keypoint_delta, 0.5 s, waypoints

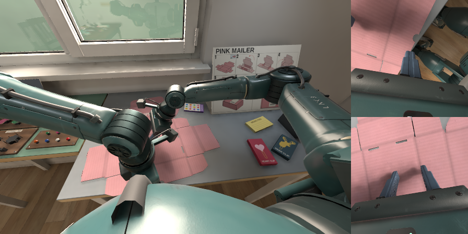R -109 406 295, -53 84 -13, -26 -1 97, 50. L -75 368 125, 0 100 1, 43 1 -90, 0. Base. Head -15 45. Camera 429, 0 71 71, 100 0 0

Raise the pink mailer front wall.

R495510521500501501500501500 L500500500 B500500500
